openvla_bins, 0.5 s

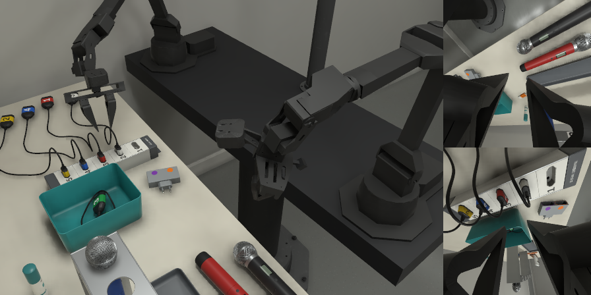R -306 -56 1118, 21 96 16, 89 -26 38, 31. L 67 81 815, -27 66 70, -14 69 -71, 26. Camera 812, 0 -77 -64

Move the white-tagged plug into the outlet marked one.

130 134 166 138 112 111 119 128 128 128 128 128 128 102
